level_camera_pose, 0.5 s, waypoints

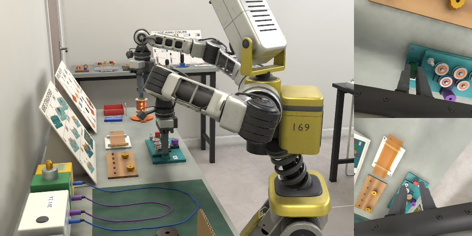R -138 380 1741, 0 100 0, 57 0 82, 27. L -50 541 1492, 0 100 0, -18 0 98, 13. Base. Camera 1413, 0 28 96, 100 1 0
R465595685500600500557500582027 L487635623500600500482500598013 B500500500

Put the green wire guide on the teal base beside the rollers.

L487637623500600500482500598000
